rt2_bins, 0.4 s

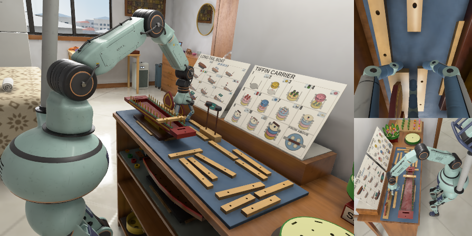R 540 204 37, 0 0 -100, -87 50 0, 48, tips 0 -32 146, 27 16 146, -27 16 146. Base. Camera -144 -860 501, 49 80 -34, 86 -50 7

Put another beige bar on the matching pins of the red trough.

0 118 128 122 128 128 128 169 128 128 128 128 128 128 128 128 128 128 128 128
